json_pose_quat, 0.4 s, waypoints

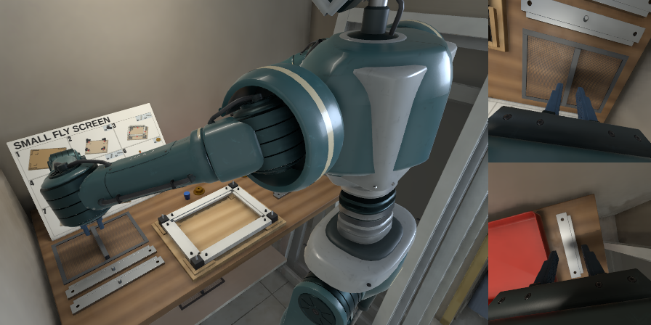R 644 -281 892, 26 -3 -97, -13 -99 0, 45. L 538 396 885, 0 0 -100, 12 99 -1, 26. Base. Camera -208 524 1479, 61 -58 -54, -71 -71 -4
{"right": {"position": [0.644, -0.281, 0.892], "rotation": [0.007, 0.989, -0.066, 0.132], "gripper": 0.045}, "left": {"position": [0.538, 0.396, 0.885], "rotation": [0.002, -0.060, -0.998, 0.003], "gripper": 0.026}, "base": [0.000, 0.000, 0.000]}

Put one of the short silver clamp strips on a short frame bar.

{"left": {"position": [0.537, 0.396, 0.837], "rotation": [0.000, -0.061, -0.998, -0.003]}}
